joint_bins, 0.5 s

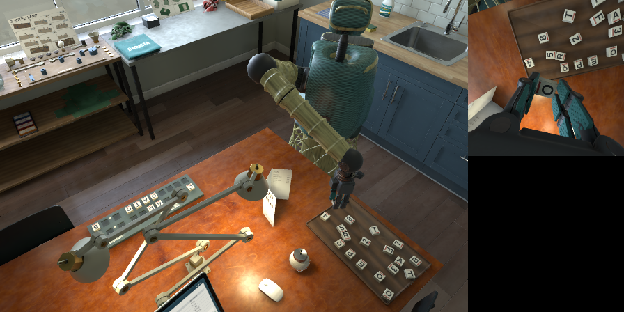R joints 125 5 58 94 -53 -64 132, 689 167 227, 1 1 -100, 88 47 1, 35. Torso joints 572. Base. Camera 1584 134 1301, -64 -30 -71, -40 92 -3

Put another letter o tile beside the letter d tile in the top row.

147 177 124 167 121 120 104 49 129 128 128 128
